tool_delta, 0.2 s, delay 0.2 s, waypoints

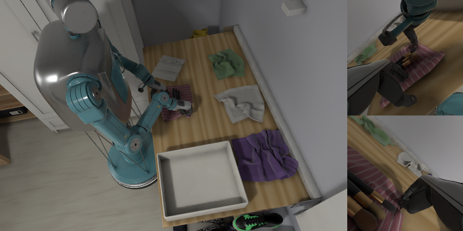R -44 1120 732, 9 100 2, 99 -9 6, 0, tips 16 42 123, 17 54 124, 3 44 124. L -202 1101 832, -18 98 -12, -97 -19 -11, 50, tips 15 -14 124, 21 -79 125, 4 -80 125. Base. Camera 1915, -9 84 54, 99 11 0

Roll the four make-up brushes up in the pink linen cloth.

R500500501502500500500t503526487i503482492m502492495 L501509498500500500500t500500500i500500500m500500501 B500500500
